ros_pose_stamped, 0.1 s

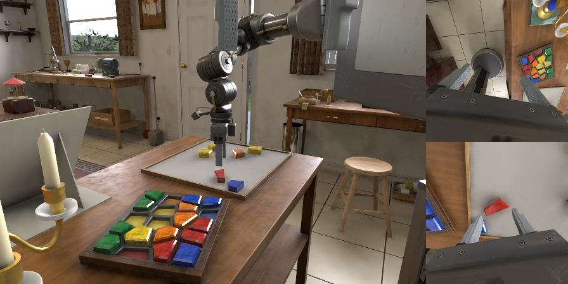R 320 -452 81, 0 0 -100, -35 -94 0, 64. L 401 148 418, 0 0 -100, 49 -87 0, 110. Base. Camera 506 419 406, -17 -94 -29, -98 18 0
right_pose: {position: {x: 0.3204, y: -0.4520, z: 0.0809}, orientation: {x: 0.984, y: -0.178, z: 0.000, w: 0.002}}
right_gripper: {position: 0.0637}
left_pose: {position: {x: 0.4009, y: 0.1480, z: 0.4183}, orientation: {x: 0.967, y: 0.253, z: 0.001, w: 0.001}}
left_gripper: {position: 0.1100}
base: {forward: 0.0000, left: 0.0000, turn_left: 0.000}

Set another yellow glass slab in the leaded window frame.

right_pose: {position: {x: 0.2811, y: -0.4984, z: 0.0807}, orientation: {x: 0.982, y: -0.187, z: 0.000, w: 0.002}}
left_pose: {position: {x: 0.4009, y: 0.1484, z: 0.4183}, orientation: {x: 0.967, y: 0.253, z: 0.001, w: 0.001}}
